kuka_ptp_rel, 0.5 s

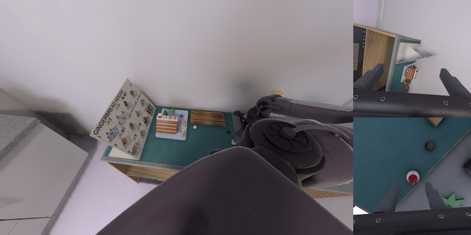R joints 81 125 -115 112 -57 -7 -107, 147 -542 89, 1 0 -100, 1 -100 0, 50. L joints 105 146 -86 122 -72 48 138, 261 439 365, 66 -56 -50, 45 -23 86, 110. Torso joints 858. Base. Head -38 52. Camera 109 -46 712, 49 -38 -79, -61 -79 0

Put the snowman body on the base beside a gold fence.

R: PTP_REL {A1 2.69, A2 -6.99, A3 -10.82, A4 -6.22, A5 8.17, A6 -1.02, A7 0.16}
L: PTP_REL {A1 -0.04, A2 0.02, A3 -0.05, A4 -0.07, A5 -0.01, A6 0.04, A7 -0.12}
